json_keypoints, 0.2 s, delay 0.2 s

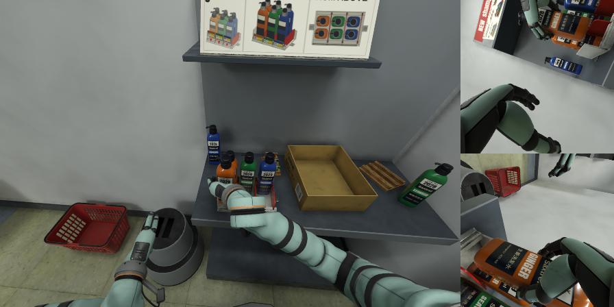R 466 -78 987, 73 -40 -56, 48 88 -1, 50, tips 14 8 105, 17 70 105, 4 71 106. L 393 161 917, 74 15 -66, -66 36 -66, 65, tips 12 0 104, 18 -78 105, 3 -78 105. Base. Head -11 38. Camera 113 -16 1438, 73 -15 -67, -19 -98 1
{"right": {"points": [379.0, -29.9, 1054.6, 449.4, -108.5, 987.7, 482.7, -47.1, 987.1], "thumb": [14.3, 8.4, 104.7], "index": [17.2, 70.4, 105.0], "middle": [4.3, 71.3, 105.5]}, "left": {"points": [304.1, 142.6, 996.3, 364.5, 175.8, 889.3, 420.6, 145.4, 945.2], "thumb": [12.2, -0.5, 104.4], "index": [17.5, -78.1, 105.3], "middle": [3.0, -77.7, 105.4]}, "base": [0.0, 0.0, 0.000], "head": [-0.196, 0.660]}

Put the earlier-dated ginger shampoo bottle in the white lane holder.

{"right": {"points": [414.2, -48.3, 1028.7, 489.8, -116.2, 959.2, 513.7, -66.7, 958.6], "thumb": [15.5, 50.4, 90.7], "index": [17.4, 39.5, 97.0], "middle": [4.8, 54.6, 102.1]}, "left": {"points": [304.1, 142.4, 996.2, 364.6, 175.7, 889.2, 420.8, 145.1, 945.3], "thumb": [12.4, -0.2, 104.4], "index": [17.5, -78.2, 105.3], "middle": [3.0, -77.8, 105.4]}, "base": [-0.1, 0.0, 0.000]}
